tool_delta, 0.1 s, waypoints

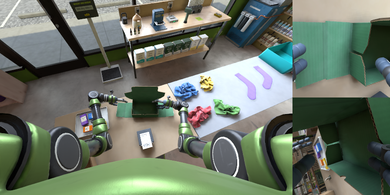R 86 823 402, -84 50 20, 49 87 -11, 73, tips 0 -46 145, 12 44 147, -12 45 147. L -229 808 409, 44 88 19, 90 -44 -5, 96, tips 0 57 145, 12 -56 147, -12 -55 146. Base. Head 0 60. Camera 1735, 0 87 50, 100 0 0

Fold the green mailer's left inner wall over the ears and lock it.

R499509507502499501523t500499501i500525496m500520497 L502472513503498491466t500481500i500519500m500519500 B500500500 E498500
